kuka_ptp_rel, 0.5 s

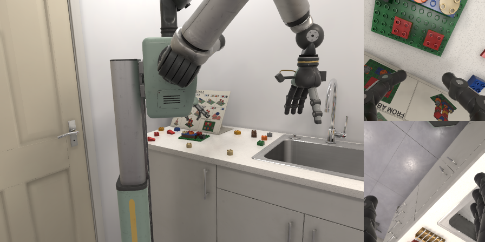R joints -32 144 40 120 -59 33 73, 462 -231 294, 0 0 -100, 0 100 0, 126, tips 0 -75 145, 23 74 147, 0 74 147, -23 74 147. L joints 116 35 105 106 58 11 109, 200 661 107, 5 -2 -100, -94 34 -5, 48, tips 0 34 145, 23 -103 129, 0 -32 146, -23 -102 129. Torso joints 854. Base. Camera 23 -1033 468, 6 97 -22, 100 -7 -3

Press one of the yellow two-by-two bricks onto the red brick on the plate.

L: PTP_REL {A1 -0.33, A2 11.65, A3 -3.37, A4 -7.76, A5 2.01, A6 0.89, A7 -4.86}
L: GRIP(48.7)
